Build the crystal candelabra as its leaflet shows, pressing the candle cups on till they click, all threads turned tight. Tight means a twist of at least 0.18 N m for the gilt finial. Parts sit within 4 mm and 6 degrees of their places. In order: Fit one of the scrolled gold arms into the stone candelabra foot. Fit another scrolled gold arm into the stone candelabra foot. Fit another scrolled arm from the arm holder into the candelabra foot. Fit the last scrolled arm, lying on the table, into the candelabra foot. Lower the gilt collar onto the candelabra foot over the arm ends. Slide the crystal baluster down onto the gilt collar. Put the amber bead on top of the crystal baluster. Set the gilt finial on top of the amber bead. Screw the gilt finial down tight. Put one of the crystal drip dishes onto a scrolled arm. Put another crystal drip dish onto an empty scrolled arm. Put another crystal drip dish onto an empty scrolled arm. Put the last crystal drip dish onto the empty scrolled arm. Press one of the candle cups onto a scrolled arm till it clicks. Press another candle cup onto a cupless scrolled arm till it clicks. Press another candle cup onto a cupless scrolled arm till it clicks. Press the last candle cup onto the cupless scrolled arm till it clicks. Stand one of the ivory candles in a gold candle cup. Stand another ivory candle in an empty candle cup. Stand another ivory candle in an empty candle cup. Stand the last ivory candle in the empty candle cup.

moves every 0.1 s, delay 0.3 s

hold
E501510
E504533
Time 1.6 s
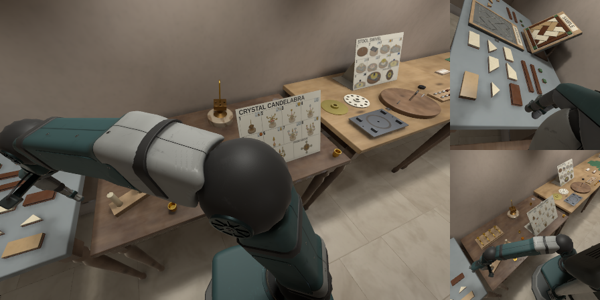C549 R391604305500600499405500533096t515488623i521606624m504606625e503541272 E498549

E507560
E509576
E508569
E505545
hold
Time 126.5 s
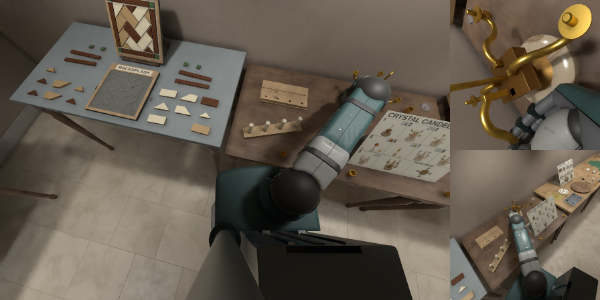C569 R676682415541490591544589490005t516532624i524552625m507551625e598600327 E500569

R500505501497499501500
R500506501497499501500
R500506500
R500503500499500500500
R500501500
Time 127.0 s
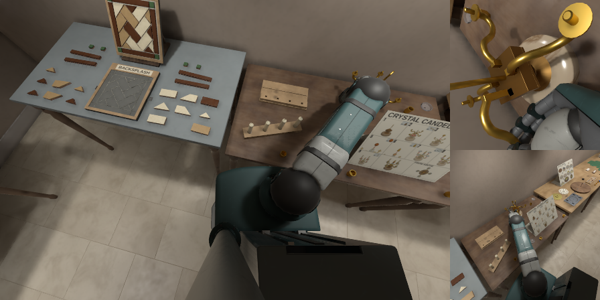C569 R676684416541492591543589488005t516532624i524552625m507551625e598600327 E500569

hold
hold
R501500501
R501501501
R501502501
R500502501
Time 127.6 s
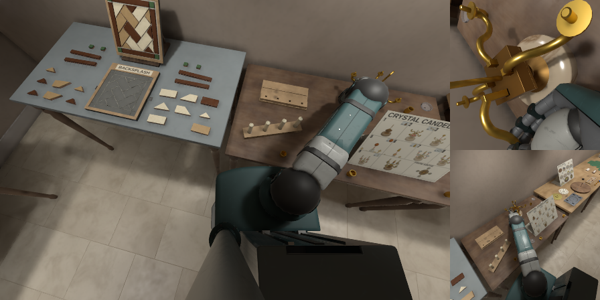C569 R676686416540494591543589487005t516532624i524552625m507551625e598601327 E500569

hold
R500501500
R500502500
Rm498489494
R500500500
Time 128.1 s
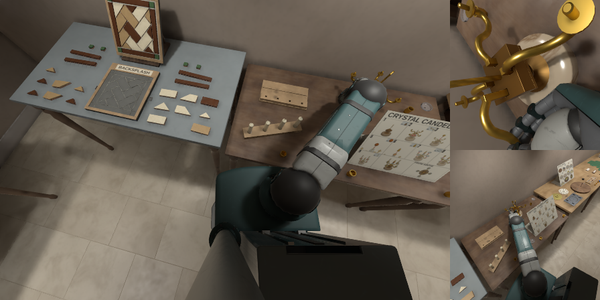C569 R676686416540494591543589487005t516532624i524552625m507551625e598603327 E500569

hold
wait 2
R500502499
R499504499
R499505499
R500505500499500500500
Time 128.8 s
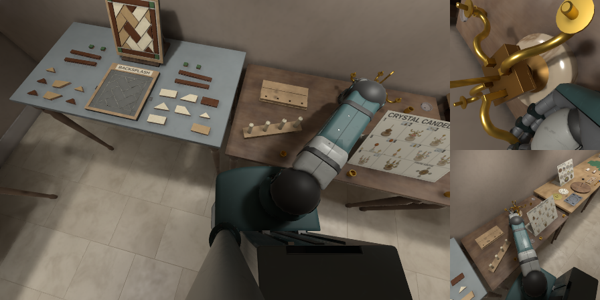C569 R677687416540494591543589487005t516532624i524552625m507551625e598603327 E500569

R500505500
R500506499
R500505500
R500504500
R500503500
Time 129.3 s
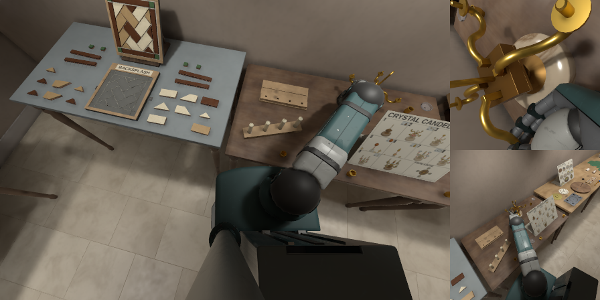C569 R676690416540495591543589486005t516532624i524552625m507551625e598605327 E500569

hold
hold
hold
hold
R500501500
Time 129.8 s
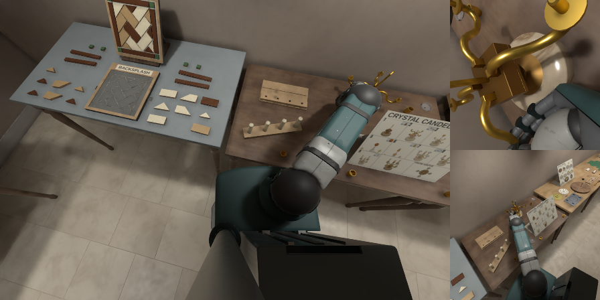C569 R676692416540495591543589486005t516532624i524552625m507551625e599607327 E500569

hold
R500501499
hold
R500500500
hold
hold
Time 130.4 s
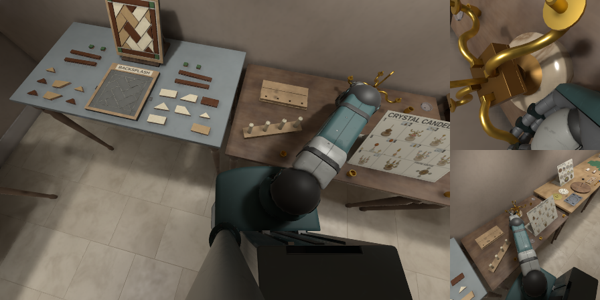C569 R676692416540495591543589486005t516532624i524552625m507551625e599608327 E500569

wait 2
Rt501516495i498494497m498491495
Rt500506498i499498499m499497498
Rt500499500i500501500m500501500
Rt500497500i500503500m501503500
Rt500495500i500505500m501505500
Rt500484500i501518500m500520500
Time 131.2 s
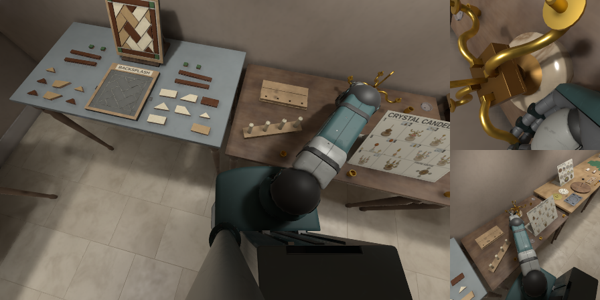C569 R676692416540495591543589486006t516531624i524552625m507551625e599608327 E500569

Rt500475500i501528501m500532500
Rt500477500i500527501m499527501
Rt499487500i499520500m499520500
hold
hold
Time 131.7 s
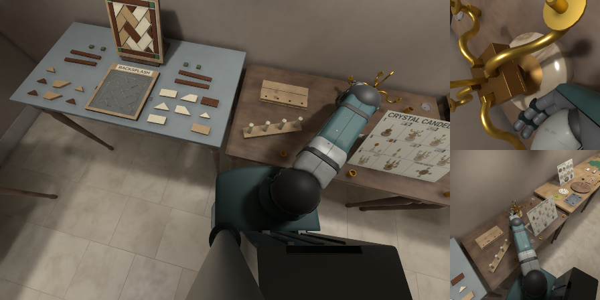C569 R677692416540495591543589486037t516517625i525569626m508570625e599608327 E500569

Rt500501500m499501500
Ri500501500
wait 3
R499500499
R498499497498500502500
R497498494495500504500
R497497493494500505500
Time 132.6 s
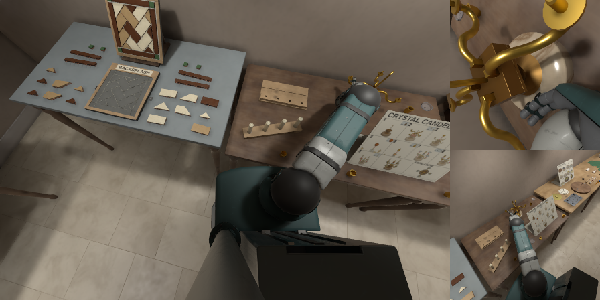C569 R676692416540495591543589486069t515504624i524589626m506589626e599608327 E500569

R497497492494500505500
R496490492496500503500
R493484491496498500500
R488477487491493496500
R484475483484488493500
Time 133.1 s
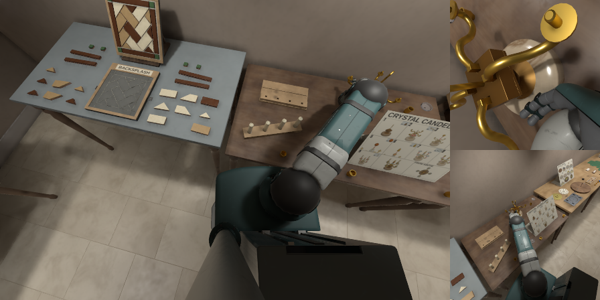C569 R675692413541505591537591479069t515504624i524589626m506589626e599602327 E500569

R484475483479483491500
R485478485477480490500
R486479487476478490500
R487479487476477491500
R488479487477476492500
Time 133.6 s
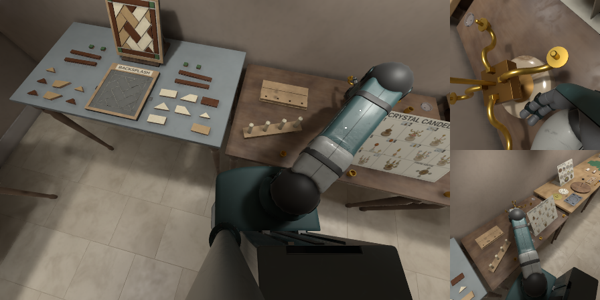C569 R668681406527522594548581467069t515505624i524589626m506589626e597583323 E500569

R487480487478475493500
R487480487479475494500
R488480487480474495500
R488481487480473496500
R488482487481472497500
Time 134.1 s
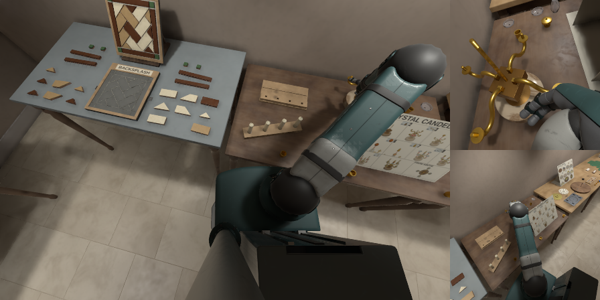C569 R661673399498556583573558463069t515505624i524589626m506589626e593568317 E500569

R488483487482472497500
R489483487483471498500
R489483486483470499500
R489483486484470500500
R488485486486470501500
